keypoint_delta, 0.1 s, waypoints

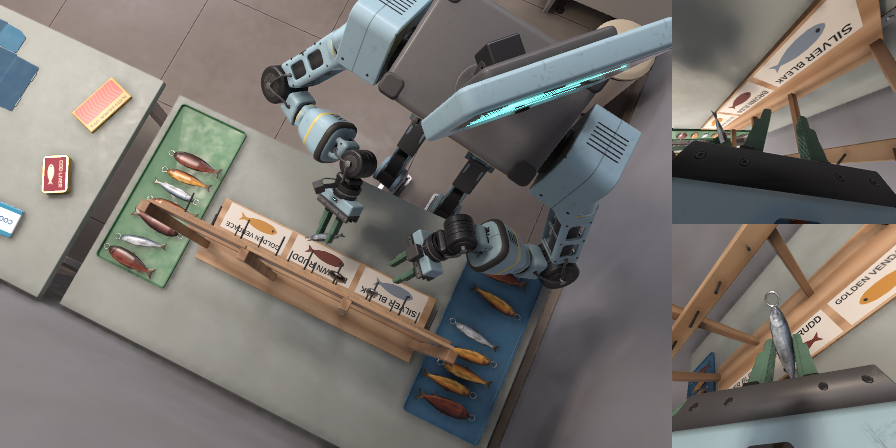R -22 1321 221, -39 55 -74, -65 41 64, 25. L 157 1311 126, -62 71 -34, 16 -31 -94, 36. Base. Camera 1447, 0 98 19, 100 0 0

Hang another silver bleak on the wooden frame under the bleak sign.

R619527439508434473496418451 L572515426536555547576545549 B500500500
